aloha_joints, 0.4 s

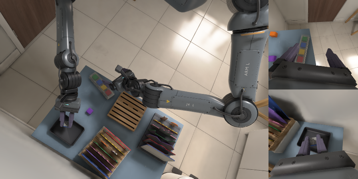R joints 30 16 -63 71 -6 -29 -135, 585 14 77, 63 40 -67, 53 -85 -1, 25. L joints 44 45 -91 109 -35 -6 -148, 285 29 114, -11 -67 -73, -99 17 0, 94. Torso joints 640. Base. Camera 610 190 947, -38 -5 -92, -60 77 21
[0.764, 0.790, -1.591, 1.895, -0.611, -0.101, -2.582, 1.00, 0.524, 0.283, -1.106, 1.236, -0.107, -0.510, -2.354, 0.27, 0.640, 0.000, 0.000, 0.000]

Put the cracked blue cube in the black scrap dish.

[0.764, 0.790, -1.591, 1.895, -0.611, -0.100, -2.582, 1.00, 0.539, 0.218, -1.114, 1.135, -0.057, -0.503, -2.352, 0.20, 0.640, 0.000, 0.000, 0.000]
